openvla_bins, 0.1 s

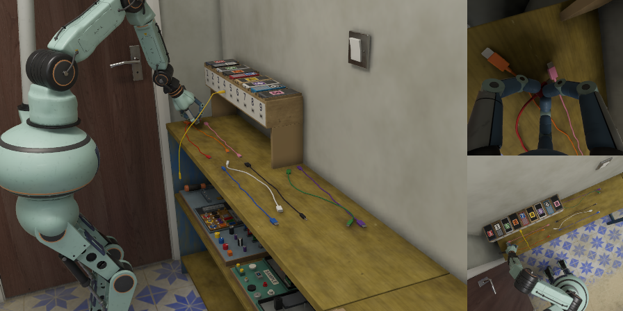R -146 -149 2193, 51 66 55, 79 -9 -61, 8, tips 0 -16 133, 4 2 130, -14 9 132. Base. Camera 1460, -5 -93 -37

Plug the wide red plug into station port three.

129 128 129 129 130 129 9 128 128 128 128 128 128 128 128 128 128 128 128
